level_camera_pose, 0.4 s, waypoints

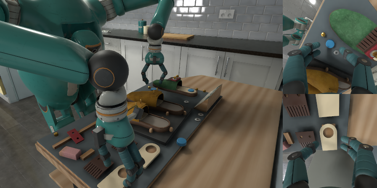R -55 331 299, 2 100 0, 78 -1 -63, 57, tips 0 -37 146, 12 36 147, -12 36 147. L 61 325 843, -1 100 0, 100 1 -8, 50, tips 0 34 145, 12 -33 146, -12 -33 146. Base. Camera 1192, 0 43 90, 100 0 0
R486583325502600500578499437057t500500500i500500500m500500500 L515581461499600500600501492050t500500500i500500500m500500500 B500500500

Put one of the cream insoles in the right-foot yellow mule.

R486590325501600499579498438057
